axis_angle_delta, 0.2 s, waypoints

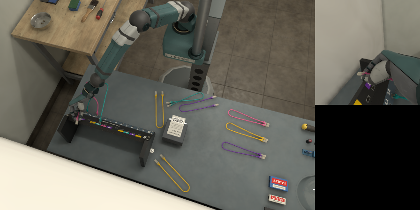R 441 726 1020, -18 78 -60, 98 22 -1, 1, tips 15 35 124, 16 58 126, 6 45 62. Base. Camera -131 929 2090, 16 -34 -93, -95 -31 -5

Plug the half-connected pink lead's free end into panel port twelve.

position: 0.7 -2.1 0.6; rotation: -0.45 0.06 -0.89 1.1; gripper: 0.0; thumb: 0.0 0.9 -0.2; index: 0.2 -1.1 -0.3; middle: 0.0 0.0 0.1
base: 0.0 0.0 0.0
